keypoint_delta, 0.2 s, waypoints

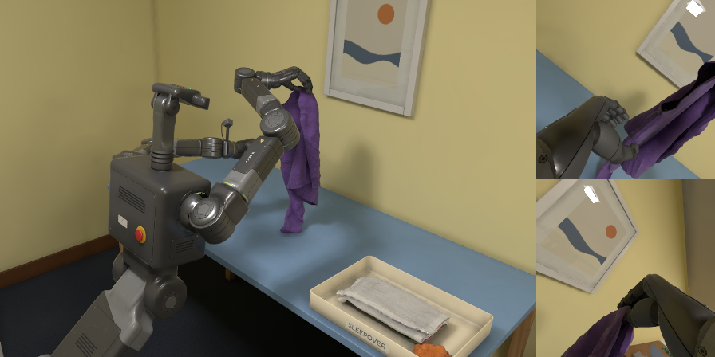R 146 410 1716, 77 62 14, 61 -79 11, 0, tips 13 43 124, 21 51 126, 1 50 126, -12 47 122, -28 49 109. L 33 647 1726, 95 27 -17, -18 0 -98, 46, tips 15 -17 124, 21 -78 125, 4 -79 125, -13 -78 122, -27 -82 109. Base. Camera 1721, 1 40 92, 100 -3 0

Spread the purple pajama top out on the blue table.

R500500500t507531484i497481491m503489495r500501500l500500500 L542516493503496505501496496t500501500i500501500m500499500r500500500l499502500 B500500500
